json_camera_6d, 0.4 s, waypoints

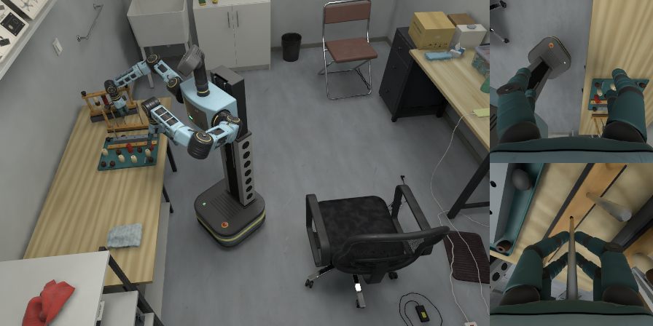R -779 -316 2210, 12 63 76, -65 -53 54, 3, tips 19 -9 131, 19 11 130, -19 7 131, -19 -5 131. L -402 -103 1667, 5 67 74, -100 10 -2, 112, tips 19 66 131, 19 -66 131, -19 -66 131, -19 66 131. Base. Camera 2262, -5 -68 -74
{"right": {"position": [-0.779, -0.316, 2.210], "rotation": [-0.749, 0.563, -0.349, -0.651, -0.530, 0.543], "gripper": 0.003, "thumb": [0.019, -0.009, 0.131], "index": [0.019, 0.011, 0.130], "middle": [-0.019, 0.007, 0.131], "ring": [-0.019, -0.005, 0.131]}, "left": {"position": [-0.402, -0.103, 1.667], "rotation": [0.083, 0.732, -0.676, -0.995, 0.098, -0.017], "gripper": 0.112, "thumb": [0.019, 0.066, 0.131], "index": [0.019, -0.066, 0.131], "middle": [-0.019, -0.066, 0.131], "ring": [-0.019, 0.066, 0.131]}, "base": [0.000, 0.000, 0.000]}

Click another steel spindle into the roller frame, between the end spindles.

{"right": {"position": [-0.778, -0.314, 2.212], "rotation": [-0.750, 0.562, -0.349, -0.651, -0.533, 0.540], "gripper": 0.000, "thumb": [0.019, -0.002, 0.128], "index": [0.019, 0.001, 0.127], "middle": [-0.019, -0.002, 0.127], "ring": [-0.019, 0.005, 0.126]}, "left": {"position": [-0.402, -0.102, 1.667], "rotation": [0.084, 0.732, -0.676, -0.995, 0.098, -0.017], "gripper": 0.112, "thumb": [0.019, 0.066, 0.131], "index": [0.019, -0.066, 0.131], "middle": [-0.019, -0.066, 0.131], "ring": [-0.019, 0.066, 0.131]}, "base": [0.000, 0.000, 0.000]}
